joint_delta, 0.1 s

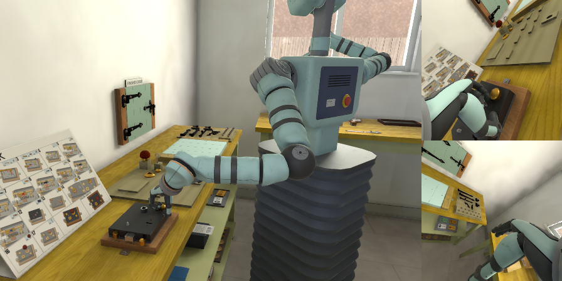R joints -13 98 42 114 122 -94 55, 365 -420 417, 0 0 -100, 100 0 0, 81, tips 13 -10 103, 18 89 104, 3 90 105. L joints -47 22 49 106 91 -66 -21, 73 591 36, 4 1 -100, -96 -26 -4, 13, tips 10 -22 88, 14 -59 92, 5 -36 62. Torso joints 390. Base. Camera -632 952 478, 77 -59 -27, -60 -80 2

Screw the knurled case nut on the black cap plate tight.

R500502499499500501500500 L510496499510486490517503t503503502i500500500m500500500 B500500500
